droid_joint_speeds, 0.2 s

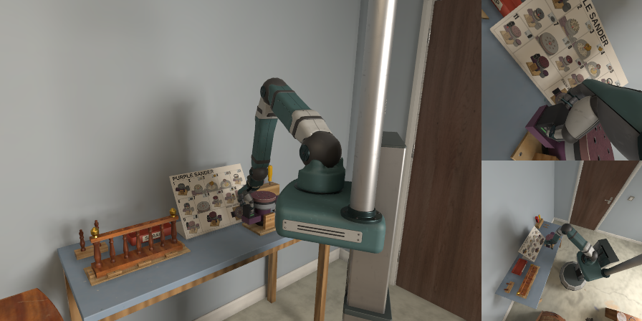R joints 48 56 110 -24 -21, 425 -402 122, -12 -19 -97, 86 -52 -1, 43, tips 14 15 124, 21 73 125, 5 74 125. Torso joints 819. Base. Camera -46 893 684, 35 -91 -23, -93 -37 0

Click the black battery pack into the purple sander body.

[0.00, 0.02, -0.01, -0.01, 0.00, 0.56, -0.028, -0.228, 0.075, 0.002, 0.135, 0.043, -0.002, 0.076, 0.023, -0.001, 0.000, 0.000, 0.00]
